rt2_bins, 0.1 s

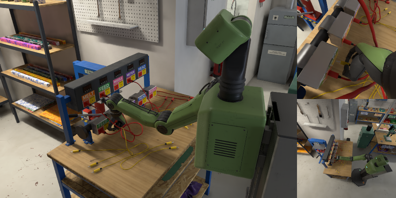R 641 -331 64, 36 35 -86, -27 -85 -46, 1, tips 17 35 106, 21 55 108, 7 46 62, -10 44 55. Base. Camera 51 640 855, 31 -83 -47, -94 -33 -3

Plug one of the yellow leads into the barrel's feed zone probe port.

0 129 127 128 128 128 126 254 128 128 128 128 128 128 128 128 128 128 128 128 128 128 128
